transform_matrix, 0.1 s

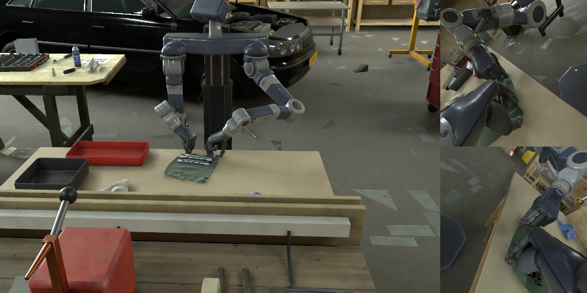R 358 -113 836, 3 -1 -100, 23 97 0, 0, tips 15 38 125, 17 51 126, 6 45 63, -10 43 56, -22 42 51. L 392 22 838, 2 -6 -100, 24 97 -5, 28, tips 15 -25 124, 24 -68 125, 6 -68 126, -10 -40 66, -21 -39 59. Base. Camera 2229 151 1744, -90 -5 -43, -6 100 -1
right matrix: -0.972 0.234 0.030 0.358 0.234 0.972 -0.012 -0.113 -0.032 -0.005 -0.999 0.836; gripper: 0.000; thumb: 0.015 0.038 0.125; index: 0.017 0.051 0.126; middle: 0.006 0.045 0.063; ring: -0.010 0.043 0.056; little: -0.022 0.042 0.051
left matrix: -0.972 0.235 0.023 0.392 0.233 0.971 -0.059 0.022 -0.037 -0.052 -0.998 0.838; gripper: 0.028; thumb: 0.015 -0.025 0.124; index: 0.024 -0.068 0.125; middle: 0.006 -0.068 0.126; ring: -0.010 -0.040 0.066; little: -0.021 -0.039 0.059
base: 0.000 0.000 0.000

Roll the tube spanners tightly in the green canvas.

right matrix: -0.972 0.234 0.030 0.358 0.234 0.972 -0.012 -0.113 -0.032 -0.005 -0.999 0.834; thumb: 0.019 0.071 0.110; index: 0.023 0.022 0.110; middle: 0.006 0.044 0.063; little: -0.021 0.041 0.052
left matrix: -0.972 0.235 0.023 0.392 0.233 0.971 -0.059 0.022 -0.037 -0.052 -0.998 0.836; index: 0.024 -0.068 0.126
